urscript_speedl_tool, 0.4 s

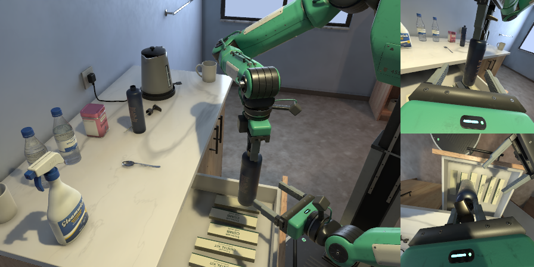R 141 512 626, 1 100 1, 8 1 -100, 29. L 183 585 534, -62 10 78, 78 -1 62, 90. Camera 850, 0 58 81, 100 0 0

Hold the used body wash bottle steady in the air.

speedl(in_tool([0.000, 0.000, 0.000, 0.00, 0.00, 0.00]), a=5) # right
rq_move(199) # right
speedl(in_tool([-0.017, 0.024, 0.015, -0.05, 0.16, 0.04]), a=5) # left
rq_move(46) # left
